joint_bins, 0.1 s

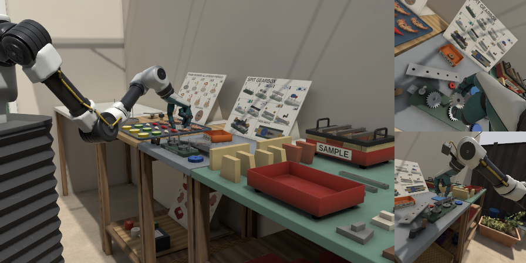R joints 32 12 90 -9 -89 31, 565 -368 107, 0 0 -100, 80 -60 0, 29, tips 15 24 124, 24 68 125, 6 68 125, -10 42 56, -22 42 51. Torso joints 377. Base. Camera -783 -1009 386, 90 38 -20, 38 -92 -1

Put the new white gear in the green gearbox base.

126 128 126 128 132 129 36 128 128 128 128 128 128 128 128 128 128 128 128 128 128 128 128 128 128 128
